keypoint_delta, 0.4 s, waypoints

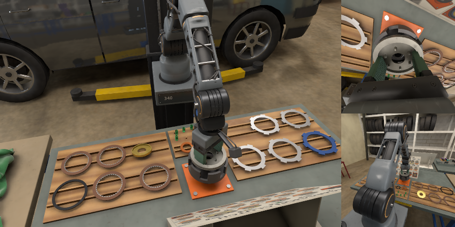R 89 546 466, 0 100 0, -74 0 -67, 63. Base. Camera 673, -3 64 77, 100 5 0

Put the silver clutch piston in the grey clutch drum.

R501519500504500503497500498
